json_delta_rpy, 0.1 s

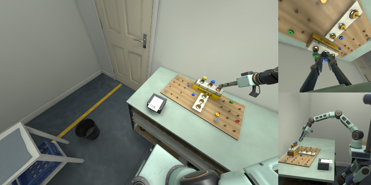R 716 -29 177, 37 39 -84, -73 68 -1, 17. Base. Camera -20 181 672, 50 38 -78, 61 -80 0

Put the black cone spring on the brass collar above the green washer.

{"arm": {"position": {"x": -11.0, "y": 13.5, "z": -12.1}, "rotation": {"roll": 0.1, "pitch": 0.0, "yaw": -0.1}, "grip": 0.09}}
